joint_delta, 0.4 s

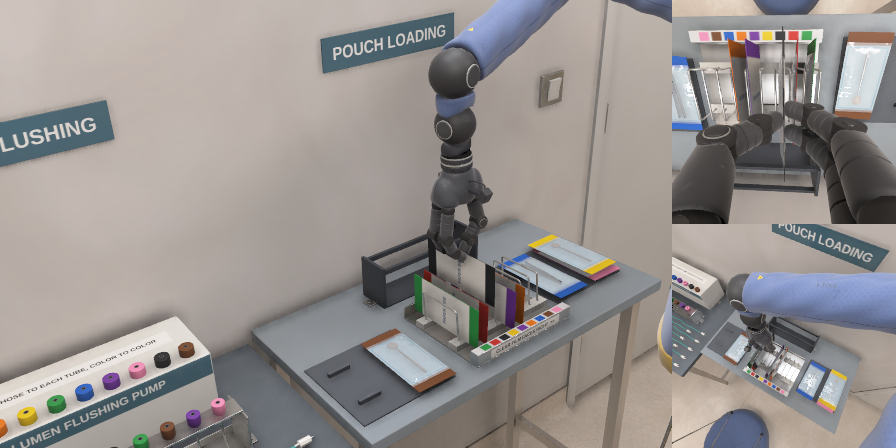R joints 103 35 -116 122 -72 1 106, 612 -157 191, -3 -4 -100, 36 93 -5, 0, tips 0 -11 176, 15 8 178, -15 10 178. Torso joints 858. Base. Camera 21 936 859, 57 -69 -44, -79 -61 -6

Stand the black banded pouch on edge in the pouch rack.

R468493479488518461501500t500505498i500496499m500496498 T499 B500500500
